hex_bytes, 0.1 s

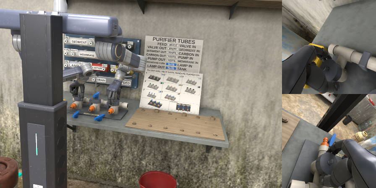R -135 496 1612, 0 100 0, -44 0 -90, 60, tips 15 9 124, 24 83 125, 7 84 125, -10 40 66, -22 39 59. L -379 497 1662, 0 100 0, 70 0 -72, 61, tips 15 -8 125, 24 -84 126, 6 -84 126, -10 -40 66, -21 -39 59. Base. Camera 582, 2 26 97, 100 -7 0

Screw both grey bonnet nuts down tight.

80080080080080080074C80181A8008008008008007E58018008008008008008008008008008008008006FF8017EC80080081C80080081C801800800800800800800800800800
